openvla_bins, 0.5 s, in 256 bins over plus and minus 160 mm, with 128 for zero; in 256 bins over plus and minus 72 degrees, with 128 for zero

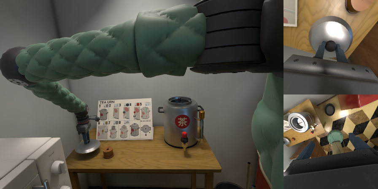R 541 -358 769, 8 97 25, 96 -1 -27, 110. L -349 293 1000, 7 97 25, 4 25 -97, 33. Base. Camera 595, -8 -96 -25

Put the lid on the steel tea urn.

128 128 128 128 128 128 255 177 52 115 128 128 127 1 128 128 128
